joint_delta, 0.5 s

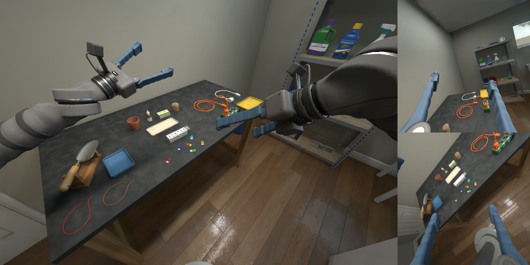R joints 82 50 -47 139 -127 104 45, 420 -93 1184, 47 49 -73, 27 -87 -41, 124. L joints 63 66 -48 127 24 -29 49, 599 182 1318, 82 -54 20, -43 -80 -42, 124. Camera 104 5 1435, 76 5 -65, 6 -100 0

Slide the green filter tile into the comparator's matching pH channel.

L595553397495630396599500
